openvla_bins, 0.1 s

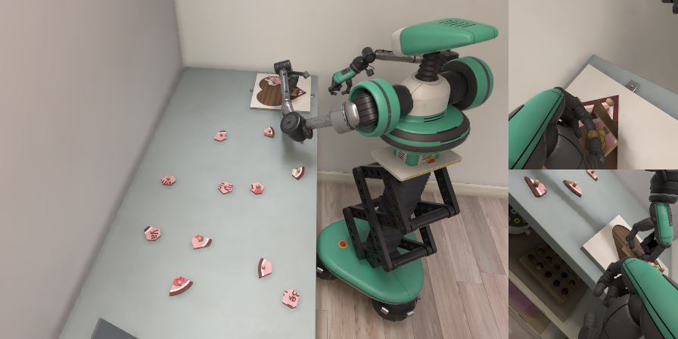R 397 -349 1857, -2 70 71, -99 6 -9, 11, tips 18 29 106, 17 65 108, 6 44 74, -10 41 66, -21 39 60. L 185 -378 1906, 3 67 74, -41 69 -60, 2, tips 18 -34 107, 18 -56 108, 6 -44 67, -10 -42 59, -22 -40 54. Base. Camera 1942, 0 -71 -70

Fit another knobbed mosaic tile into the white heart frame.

131 129 126 128 124 125 29 128 128 128 128 128 128 128 128 128 128 128 128 128 128 128 132 121 137 129 132 132 0 128 128 128 128 128 128 128 128 128 128 128 128 128 128 128 128 128 128
